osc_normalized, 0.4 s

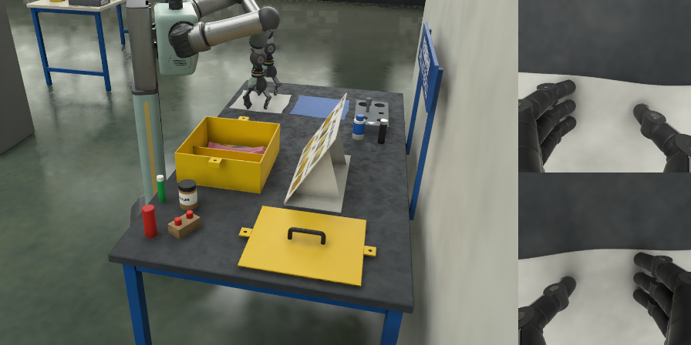R 409 -78 19, -1 -1 -100, -90 44 1, 63, tips 0 -41 145, 23 40 147, 0 40 147, -23 40 147. L 499 96 19, 0 0 -100, 90 -44 0, 63, tips 0 41 145, 23 -40 147, 0 -40 147, -23 -40 147. Base. Camera -40 -2275 912, 18 85 -49, 98 -20 1

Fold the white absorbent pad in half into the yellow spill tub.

[0.001, 0.000, -0.003, 0.000, 0.000, 0.000, 0.14, 0.000, 0.034, 0.000, 0.000, -0.034, 0.000, 0.000, -0.034, 0.000, 0.000, -0.034, -0.001, 0.001, 0.000, -0.005, 0.000, 0.000, 0.000, 0.14, 0.000, -0.032, 0.000, 0.000, 0.036, -0.001, 0.000, 0.033, 0.000, 0.000, 0.035, 0.000, 0.000, 0.000, 0.000]
